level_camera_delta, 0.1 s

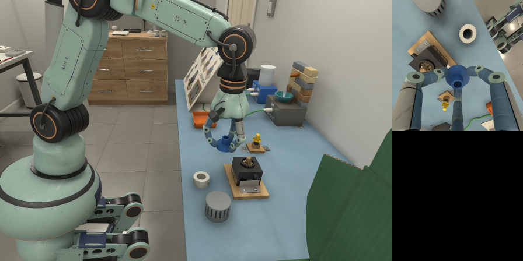R 93 336 518, 0 100 0, -48 0 87, 39, tips 0 -28 145, 24 13 146, -23 13 145. Base. Camera 431, 2 50 86, 100 -4 0

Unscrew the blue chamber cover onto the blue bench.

R471532523500500500485t500528486i466478475m534481477 B500500500
